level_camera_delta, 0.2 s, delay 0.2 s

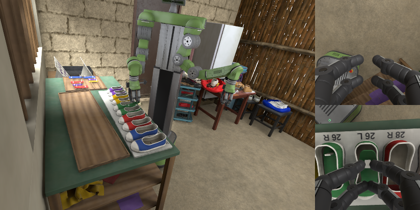R -91 522 1082, 8 100 4, 47 0 -88, 5, tips 19 -10 146, 18 11 145, -18 5 145, -18 -5 145. L 576 490 1168, 0 100 0, -10 0 -99, 12, tips 18 15 147, 18 -14 147, -18 -14 147, -18 14 147. Base. Camera 1420, 6 44 89, 99 -13 0

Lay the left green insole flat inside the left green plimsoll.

R499529503499499502495t500514493i500481491m500480489r500520488 L500500500500500500501i500500500m500500500r500500500 B500500500
